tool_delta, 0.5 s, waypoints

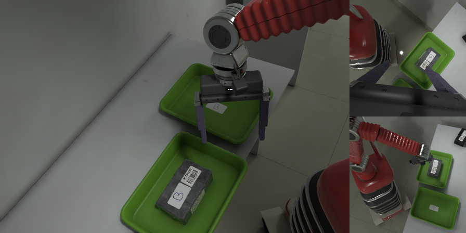R 43 631 405, -1 97 -26, -100 0 4, 128. Camera 894, -13 79 60, 99 16 0

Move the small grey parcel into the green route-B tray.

R401538566478549541500
